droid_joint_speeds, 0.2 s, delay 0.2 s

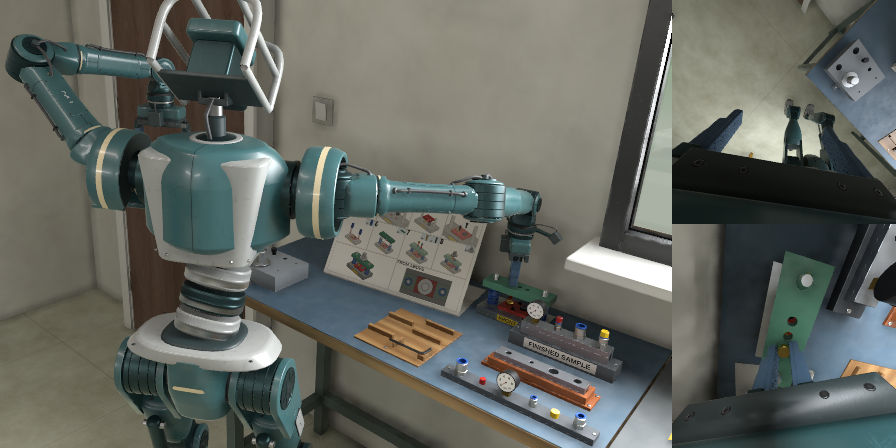R joints 85 76 -103 57 -81 75 -108, 407 -642 903, -1 0 -100, -100 3 1, 16. L joints -16 133 31 116 131 -80 40, 365 269 1160, 0 0 -100, 0 -100 0, 110. Torso joints 427. Base. Camera -1138 -439 1597, 92 16 -36, 18 -98 5

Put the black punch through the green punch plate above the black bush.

[0.04, 0.05, 0.01, 0.07, -0.04, 0.04, 0.03, 0.71, 0.01, -0.01, 0.00, 0.01, 0.00, 0.00, 0.00, 0.00, 0.000, 0.000, 0.000, 0.00]
